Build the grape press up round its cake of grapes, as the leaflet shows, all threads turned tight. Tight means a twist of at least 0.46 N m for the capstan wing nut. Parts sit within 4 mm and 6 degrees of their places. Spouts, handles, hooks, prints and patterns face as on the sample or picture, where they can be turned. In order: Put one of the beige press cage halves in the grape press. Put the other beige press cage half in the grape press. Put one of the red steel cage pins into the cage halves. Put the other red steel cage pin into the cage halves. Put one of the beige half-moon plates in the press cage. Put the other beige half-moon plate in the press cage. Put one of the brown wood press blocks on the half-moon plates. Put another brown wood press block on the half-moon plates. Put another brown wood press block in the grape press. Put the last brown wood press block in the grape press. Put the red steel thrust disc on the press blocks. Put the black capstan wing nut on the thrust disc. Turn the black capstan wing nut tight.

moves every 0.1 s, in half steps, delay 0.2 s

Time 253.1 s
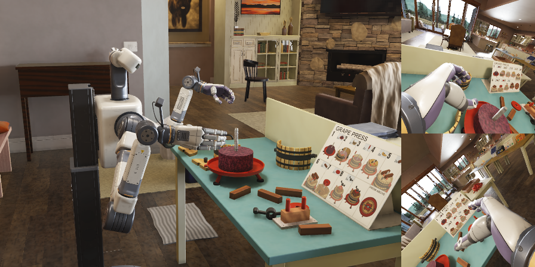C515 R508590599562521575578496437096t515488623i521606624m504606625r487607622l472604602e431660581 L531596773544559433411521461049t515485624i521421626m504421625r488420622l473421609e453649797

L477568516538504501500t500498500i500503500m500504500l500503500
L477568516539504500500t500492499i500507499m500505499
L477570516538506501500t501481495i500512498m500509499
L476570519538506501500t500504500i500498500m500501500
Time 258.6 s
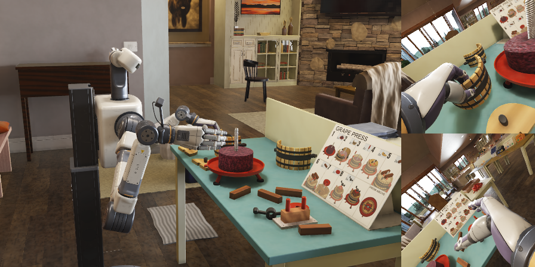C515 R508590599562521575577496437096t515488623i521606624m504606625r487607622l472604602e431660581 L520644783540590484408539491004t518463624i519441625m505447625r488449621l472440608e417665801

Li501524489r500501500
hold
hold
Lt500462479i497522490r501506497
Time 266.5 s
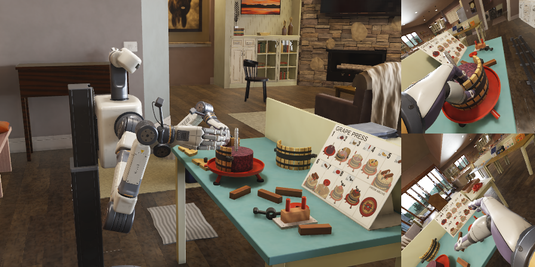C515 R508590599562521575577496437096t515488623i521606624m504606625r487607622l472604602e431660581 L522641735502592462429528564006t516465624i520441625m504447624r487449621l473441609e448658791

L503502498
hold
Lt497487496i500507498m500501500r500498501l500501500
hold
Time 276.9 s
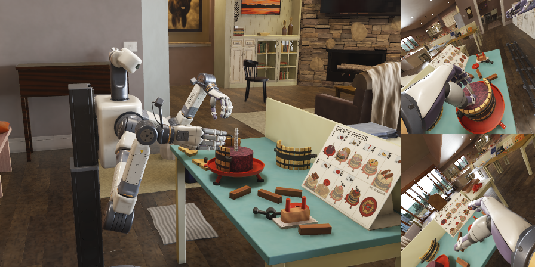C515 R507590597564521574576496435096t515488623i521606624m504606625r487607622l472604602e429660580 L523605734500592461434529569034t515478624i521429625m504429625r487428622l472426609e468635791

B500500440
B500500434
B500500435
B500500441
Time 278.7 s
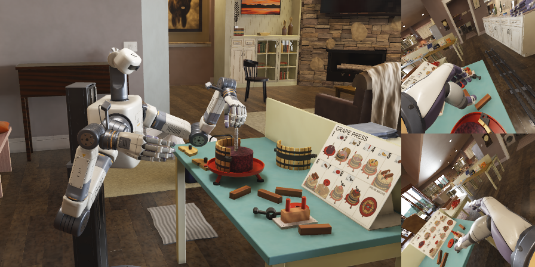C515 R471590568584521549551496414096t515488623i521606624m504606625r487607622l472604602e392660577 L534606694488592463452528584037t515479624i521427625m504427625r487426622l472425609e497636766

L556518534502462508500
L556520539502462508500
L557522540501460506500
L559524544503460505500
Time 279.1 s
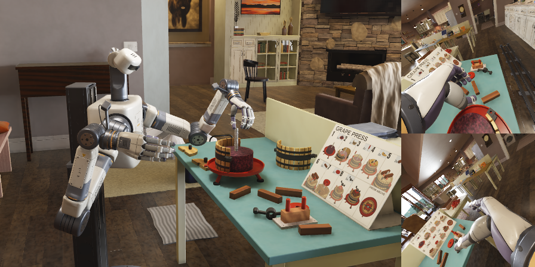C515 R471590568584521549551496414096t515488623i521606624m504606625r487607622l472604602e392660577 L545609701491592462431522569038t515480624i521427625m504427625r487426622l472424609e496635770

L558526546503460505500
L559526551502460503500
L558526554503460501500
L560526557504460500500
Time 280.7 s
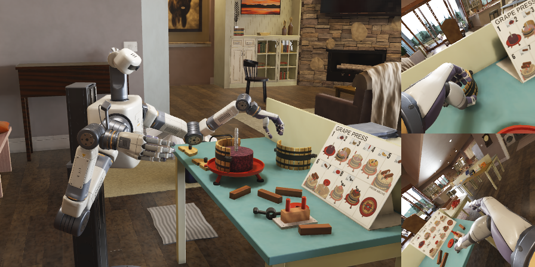C515 R471590568584521549551496414096t515488623i521606624m504606625r487607622l472604602e392660577 L595631751533593485408529474038t515480624i521427625m504427625r487426622l472424609e491638779

L536554544510480489500
L522554524506490494500
L510544508
L503524501
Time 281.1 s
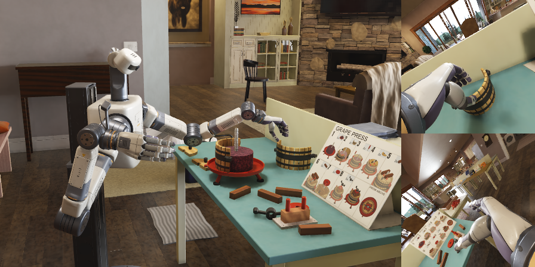C515 R471590568584521549551496414096t515488623i521606624m504606625r487607622l472604602e392660577 L603640762542591498416538461038t515480624i521427625m503427625r487426622l472424609e490641778

L501510497
hold
L500500500
hold
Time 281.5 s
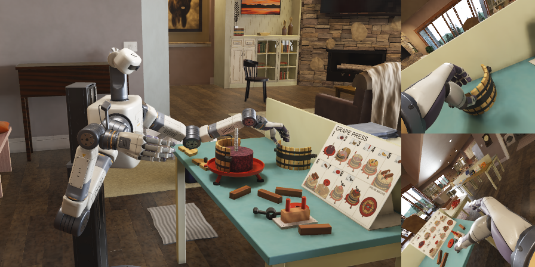C515 R471590568584521549551496414096t515488623i521606624m504606625r487607622l472604602e392660577 L604644763543590498417539461038t515480624i521427625m504427625r487426622l472424609e489642777

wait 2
L502512499500498500500
L503526501
L504540500
L504544500499498498500
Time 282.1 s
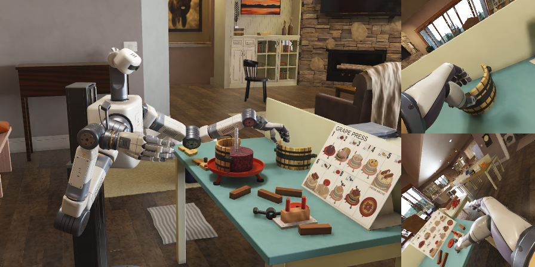C515 R471590568584521549551496414096t515488623i521606624m504606625r487607622l472604602e392660577 L604646763543590499417539460038t515480624i521427625m504427625r487426622l472424609e489643777

L503540498
L502530499
L502516499
hold
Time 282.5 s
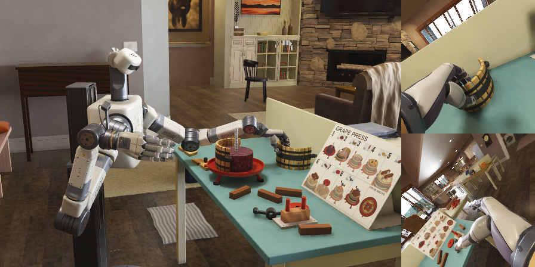C515 R471590568584521549551496414096t515488623i521606624m504606625r487607622l472604602e392660577 L605654763544590499418539459038t515480624i521427625m504427625r487426622l472424609e487646776

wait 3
Lt500495500i500505500m500505500r500506500l500505500
hold
Lt500495500i500505500m500505500r500506500
Lt500496500i500505500m500505500r500506500l500505500
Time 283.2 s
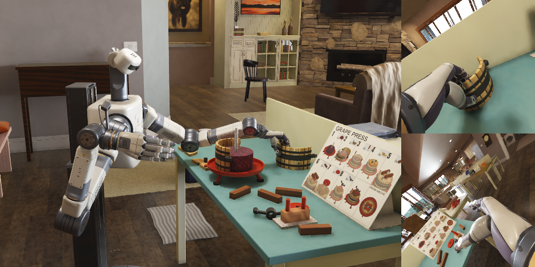C515 R471590568584521549551496414096t515488623i521606624m504606625r487607622l472604602e392660577 L605655763544590499418539459034t515478624i521429625m504429625r487429622l472427609e487646776

Lt500496500i500505500m500505500r500506500l500505500
Lt500496500i500505500m500505500r500506500l500505500
Lt500496500i500505500m500505500r500506500l500505500
Lt500496500i500505500m500505500r500506500l500506500
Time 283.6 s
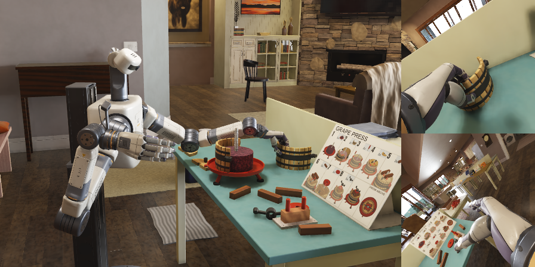C515 R471590568584521549551496414096t515488623i521606624m504606625r487607622l472604602e392660577 L605655763544590499418539459022t515473624i521435626m504435625r487437622l472433609e487646776

Lt500496500i500506500m500505500r500506500l500506500
Lt500496500i500506500m500506500r500506500l500500499
Lt499500500i500506500m500506500r500506500l500498500
Li500501500m500506500
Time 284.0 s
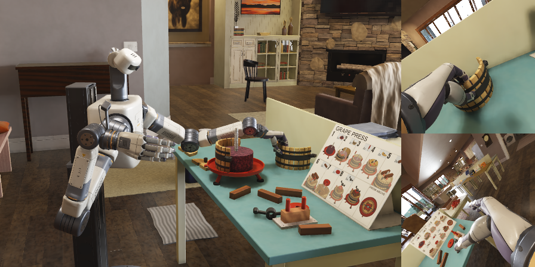C515 R471590568584521549551496414096t515488623i521606624m504606625r487607622l472604602e392660577 L605655763544590499418540459012t516469625i521441626m504441626r487444622l472439609e487646776

Lt500498500i499504499m501501500r500504499
Lt502481494i499510496m501503498r501503499l500501500
Lt504466485i498519492m501506495r501505498l501502499
Lt506457477i498524488m501510494r501506497l501503499
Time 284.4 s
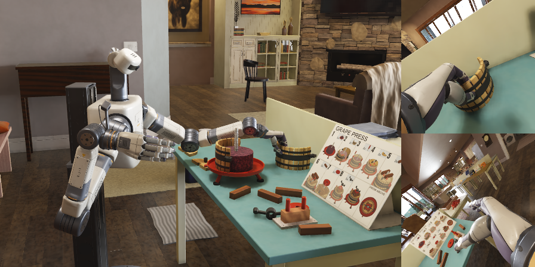C515 R471590568584521549551496414096t515488623i521606624m504606625r487607622l472604602e392660577 L605655763544590499418539459009t515469625i521443626m504447626r487448622l472437609e487646776

Lt505460478i499524488r501507497
Li500526488r501505498
L500490500t503461479i498525488
L500476500
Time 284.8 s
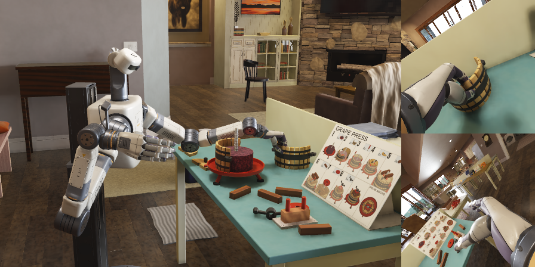C515 R471590568584521549551496414096t515488623i521606624m504606625r487607622l472604602e392660577 L605655763544590499418539459004t517465624i521443626m506448624r487450621l473439609e487646776

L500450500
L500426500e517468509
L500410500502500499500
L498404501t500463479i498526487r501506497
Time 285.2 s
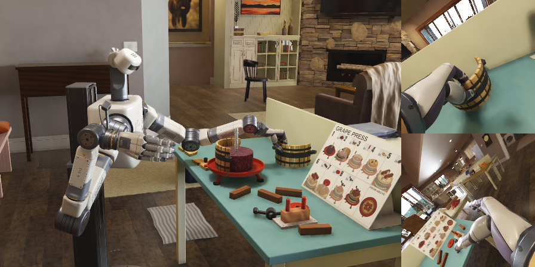C515 R471590568584521549551496414096t515488623i521606624m504606625r487607622l472604602e392660577 L605649763544590499418539459004t519464624i521443626m506448624r487449622l473440608e489643776

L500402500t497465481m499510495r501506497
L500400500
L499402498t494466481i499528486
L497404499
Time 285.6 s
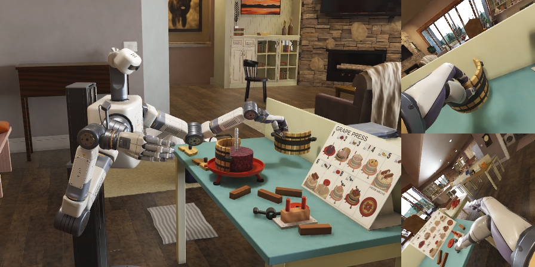C515 R471590568584521549551496414096t515488623i521606624m504606625r487607622l472604602e392660577 L605630763544590499418540459001t523461623i520443626m505448624r488452621l473440608e494634776

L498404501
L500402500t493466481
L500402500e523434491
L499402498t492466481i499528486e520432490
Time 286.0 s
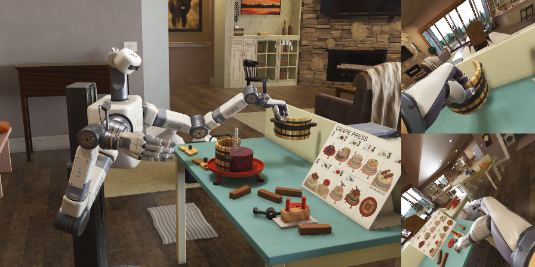C515 R471590568584521549551496414096t515488623i521606624m504606625r487607622l472604602e392660577 L605611763544590499418540459001t522461623i520443626m504449624r488452621l473440608e499623774

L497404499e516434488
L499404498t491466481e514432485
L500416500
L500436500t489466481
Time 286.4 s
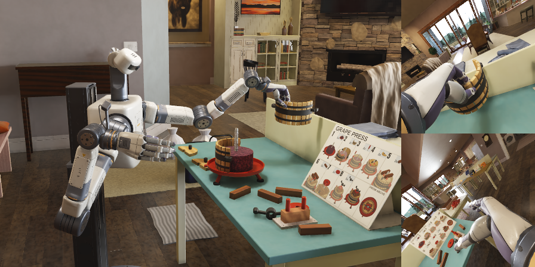C515 R471590568584521549551496414096t515488623i521606624m504606625r487607622l472604602e392660578 L605591763544590499418540459001t522462623i521443626m504449624r488452621l473440608e503609772

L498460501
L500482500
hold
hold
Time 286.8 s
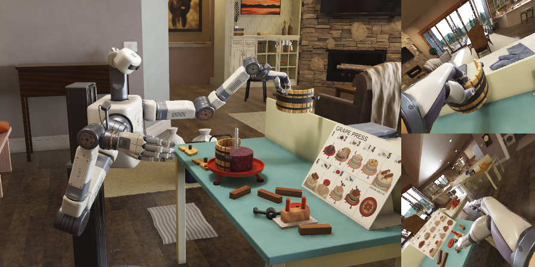C515 R471590568584521549551496414096t515488623i521606624m504606625r487607622l472604602e392660578 L605580763544590499418540459001t521462623i521443626m504448624r487451621l473440608e504602770

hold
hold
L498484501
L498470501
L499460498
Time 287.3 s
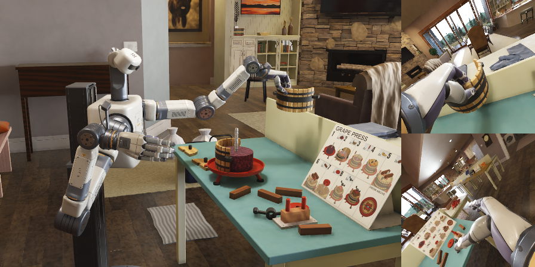C515 R471590568584521549551496414096t515488623i521606624m504606625r487607622l472604602e392660578 L605579763544590499418540459001t521462623i521443626m504448624r487451621l473440608e504601769

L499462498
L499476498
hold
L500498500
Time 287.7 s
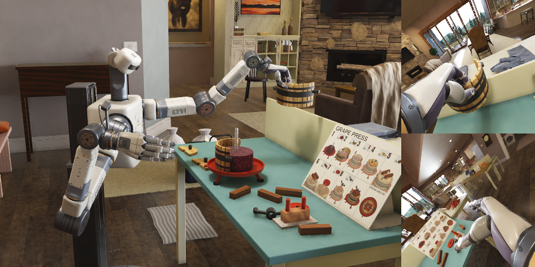C515 R471590568584521549551496414096t515488623i521606624m504606625r487607622l472604602e392660578 L605572763544590499418540459001t521462623i521443626m504448624r487451621l473440608e505596767

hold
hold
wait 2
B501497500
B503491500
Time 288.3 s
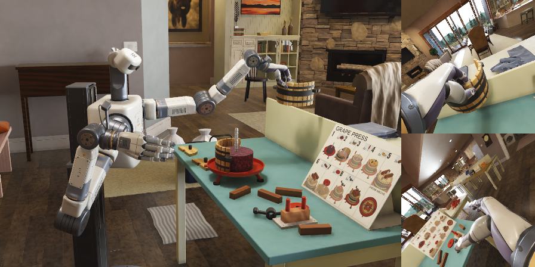C515 R471590568584521549551496414096t515488623i521606624m504606625r487607622l472604602e392660578 L605572763544590499418540459001t521462623i521443626m504448624r487451621l473440608e505595767

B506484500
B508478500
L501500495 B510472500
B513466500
